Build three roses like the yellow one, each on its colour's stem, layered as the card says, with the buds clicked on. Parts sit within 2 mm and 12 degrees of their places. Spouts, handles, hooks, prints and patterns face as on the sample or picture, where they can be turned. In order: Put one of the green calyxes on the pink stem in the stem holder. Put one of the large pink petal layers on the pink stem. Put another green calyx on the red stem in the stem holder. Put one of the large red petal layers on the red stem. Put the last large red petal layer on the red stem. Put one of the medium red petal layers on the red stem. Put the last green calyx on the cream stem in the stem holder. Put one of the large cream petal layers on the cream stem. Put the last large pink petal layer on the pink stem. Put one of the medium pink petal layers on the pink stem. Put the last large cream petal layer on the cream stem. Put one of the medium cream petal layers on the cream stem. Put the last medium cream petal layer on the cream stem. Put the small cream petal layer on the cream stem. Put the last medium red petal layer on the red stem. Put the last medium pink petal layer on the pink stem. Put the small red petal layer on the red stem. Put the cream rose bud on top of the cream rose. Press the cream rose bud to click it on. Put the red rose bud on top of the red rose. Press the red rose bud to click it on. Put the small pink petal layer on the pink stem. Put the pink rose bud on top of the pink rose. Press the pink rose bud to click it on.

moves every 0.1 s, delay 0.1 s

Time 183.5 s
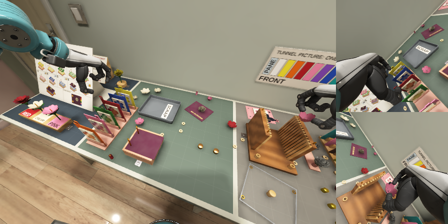C546 R602566307500600500500500600018t517523606i517568608m506544568e634545224 L441561339500600500459500409038t515489614i515417615m506457574e376529273 E511546

R498500500500499500500
hold
hold
hold
B501505502
B502513506
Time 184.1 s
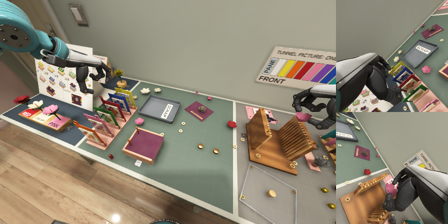C546 R600566307500600500497500600018t517523606i517568608m506544568e634545224 L441561339500600500459500409038t515489614i515417615m506457574e376529273 E511546

B504523510
B505532514
B506539517
R499500500 B507546520
B508553523
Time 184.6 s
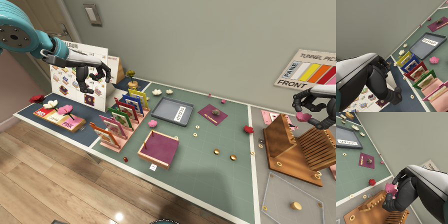C546 R600566307500600500497500600018t517523606i517568608m506544568e634545224 L441561339500600500459500409038t515489614i515417615m506457574e375529273 E511546

B509558526
B509562528
B509564529
B509566529
B510566529
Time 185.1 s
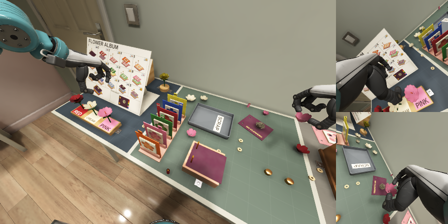C546 R600567307500600500497500600018t517523606i517568608m506544568e634545224 L441561339500600500459500409038t515489614i515417615m506457574e376529273 E511546

B510565529
B509562528
B508558526
B508553523
B507547521
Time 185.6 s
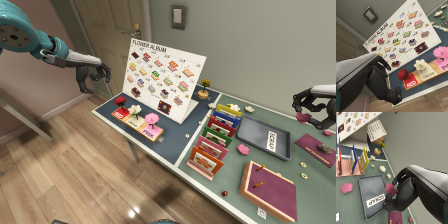C546 R600566307500600500497500600018t517523606i517568608m506544568e635545224 L441561339500600500459500409038t515489614i515417615m506457574e376529272 E511546

B506540518
B505533514
B504524511
B503515507
B502506503
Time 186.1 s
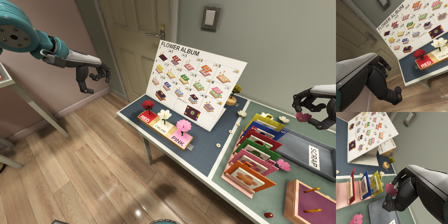C546 R600566307501600500497500600018t517523606i517568608m506544568e635545224 L441561339500600500459500409038t515489614i515417615m506457574e376529272 E511546

hold
hold
hold
hold
hold
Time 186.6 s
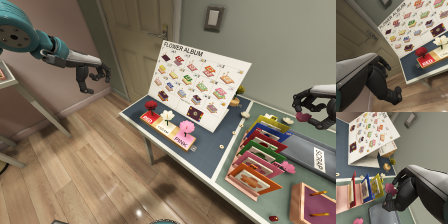C546 R600566307500600500497500600018t517523606i517568608m506544568e634545224 L441561339500600500459500409038t515489614i515417615m506457574e376529273 E511546

L500500500
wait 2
E493499
E471495
E438490
E407486
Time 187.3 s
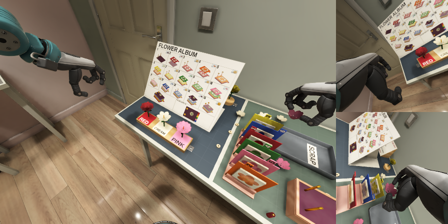C545 R594567314500600500490500600018t517523606i517568608m506544568e634545233 L434562335500600500466500406038t515489614i515417615m506457574e373529264 E507545

E389483
E389483
E408486
E441491
hold
